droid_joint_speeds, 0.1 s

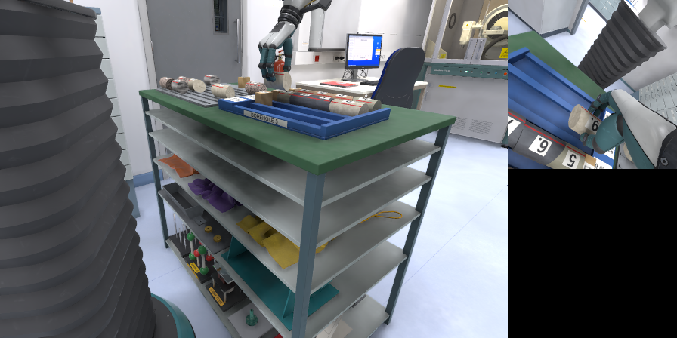R joints -5 75 83 101 -104 -127, 258 -560 986, 4 -7 -100, -54 84 -8, 40, tips 16 19 124, 23 74 125, 6 74 125, -10 43 56, -22 42 51. Torso joints 453. Base. Camera -541 -378 1060, 90 -13 -41, -14 -99 1

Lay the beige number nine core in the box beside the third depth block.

[0.10, -0.25, 0.01, -0.31, -0.13, -0.12, 0.74, 0.000, 0.000, 0.000, 0.000, 0.000, 0.000, 0.000, 0.000, 0.000, 0.000, 0.000, 0.000, 0.000, 0.000, 0.000, 0.000, 0.000, 0.000, 0.00]
